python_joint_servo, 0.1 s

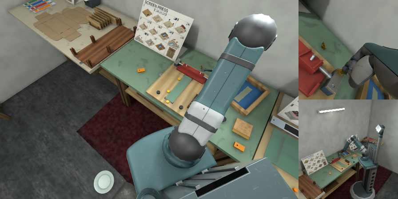R joints 54 43 112 -21 0, 418 -471 49, 10 -14 -99, 58 -80 17, 0, tips 21 44 80, 18 47 124, 6 44 74. Torso joints 695. Base. Camera 3 149 766, 47 -18 -87, -35 -94 0
arm.servo_j([0.946, 0.744, 1.952, -0.371, -0.007])
arm.gripper.move(0.000)
arm.move_thumb(0.021, 0.044, 0.080)
arm.move_index(0.018, 0.047, 0.124)
arm.move_middle(0.006, 0.044, 0.074)
torso.move(0.695)
base.move(0.000, 0.000, 0.000)

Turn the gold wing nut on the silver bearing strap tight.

arm.servo_j([0.956, 0.738, 1.965, -0.378, -0.004])
arm.move_index(0.017, 0.047, 0.125)
arm.move_middle(0.006, 0.043, 0.075)
